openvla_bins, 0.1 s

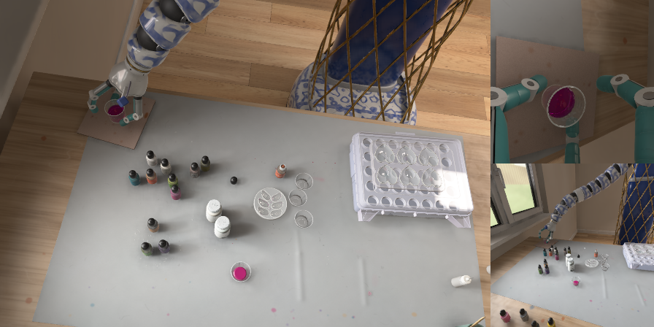R -327 -133 1019, -57 56 60, -71 -70 -3, 65, tips 0 -41 147, 35 20 146, -35 21 146. Camera 944, 9 -41 -91

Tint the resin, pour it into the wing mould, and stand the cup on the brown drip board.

131 123 124 128 128 128 118 128 128 128 128 128 128 128 128 128
